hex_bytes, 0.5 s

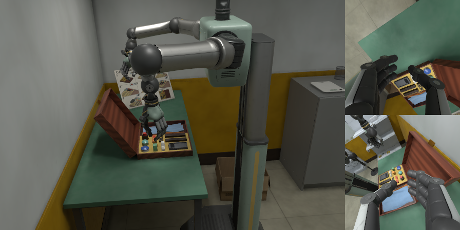R -268 503 1646, 3 55 -83, -94 30 17, 23, tips 0 -21 145, 23 20 147, 0 19 146, -23 19 147. L -105 626 1136, 1 100 0, -87 1 50, 24, tips 0 21 145, 23 -19 147, 0 -20 146, -23 -19 147. Base. Camera 858, -2 42 91, 100 4 0

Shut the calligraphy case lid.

7FD7FD7FD800800800D0F8008008008008008008008008008008008007FC7FF7FE800800800D058008008008008008008008008008008008007A281B979
